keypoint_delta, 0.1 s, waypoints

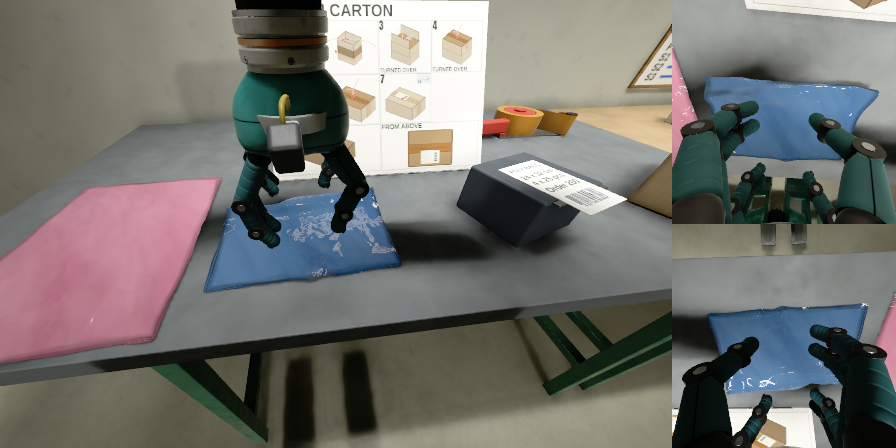R -34 170 199, 1 100 0, -99 1 -15, 56, tips 0 -37 146, 12 36 147, -12 36 147. L -54 170 298, -2 100 -1, 99 2 15, 55, tips 0 37 145, 12 -36 146, -12 -35 147. Base. Head -7 40. Camera 235, 0 65 76, 100 0 0

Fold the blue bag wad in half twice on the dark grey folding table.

R500538500495500499503499502t500501500i500500500m500499500 L500537501501500501501500501t500499500i500501500m500501500 B500500500 E505496
